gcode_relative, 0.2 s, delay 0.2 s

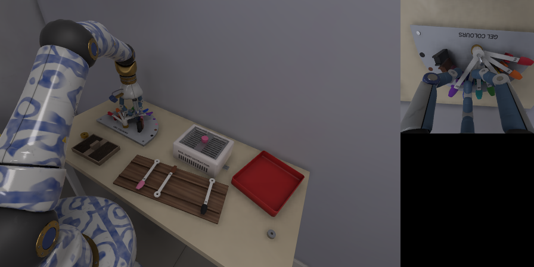R 473 425 816, 2 -2 -100, 19 98 -2, 20, tips 0 -20 147, 14 10 146, -14 10 146. Base. Camera 150 -260 1323, 57 52 -64, 72 -69 9

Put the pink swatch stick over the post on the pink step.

G91 G1 X0.2 Y-0.8 Z4.6 A0.0 B0.0 C0.0 S25.7
M100 (index) 1.0 -0.5 0.5
